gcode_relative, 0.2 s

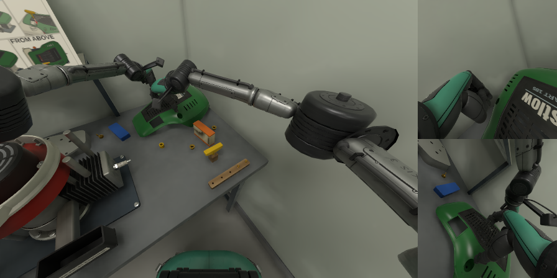R 666 175 117, 35 6 -93, 48 84 24, 86, tips 15 -4 125, 23 97 126, 6 97 126, -10 40 66, -21 39 60. L 826 258 108, 33 -11 -94, -92 -26 -29, 0, tips 21 -45 81, 17 -48 125, 6 -43 74, -10 -40 66, -22 -39 60. Base. Head 0 35. Camera 184 0 445, 66 0 -75, 0 -100 0

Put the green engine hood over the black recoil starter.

T1 G91 G1 X2.8 Y-4.0 Z-14.3 A0.5 B0.0 C0.0 S85.8
T2 G91 G1 X1.8 Y-3.2 Z-13.9
